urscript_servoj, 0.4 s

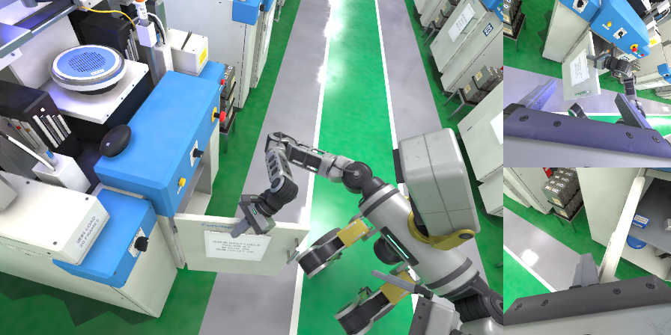R joints 55 67 -37 131 -123 89 52, 460 -280 675, 67 -2 -74, -3 -100 0, 0. L joints 98 33 -40 102 -70 89 39, 377 43 920, 19 -76 -62, -72 -54 43, 110. Torso joints 19. Camera 655 -34 1436, -39 -46 -80, -85 52 11
servoj([0.9666, 1.1615, -0.6522, 2.2788, -2.1412, 1.5621, 0.9127]) # right
rq_move(255) # right
servoj([1.7064, 0.5800, -0.6895, 1.7763, -1.2299, 1.5587, 0.6747]) # left
rq_move(0) # left
set_torso([0.019])

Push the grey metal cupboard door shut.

servoj([0.8663, 1.4158, -0.5680, 2.3309, -2.0299, 1.4883, 0.9898]) # right
rq_move(252) # right
